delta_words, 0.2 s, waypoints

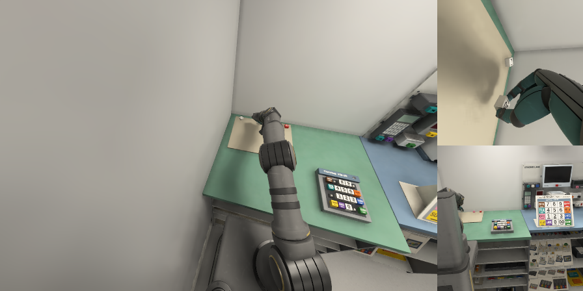R 243 582 668, 43 82 38, -66 0 76, 7, tips 13 25 104, 13 53 105, 5 37 58. Base. Camera 638, 0 77 64, 100 0 0

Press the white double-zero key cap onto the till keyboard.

R right 16 up 22 near 32 cw 16 close 7t504532485i506471485m500500498 B500500500
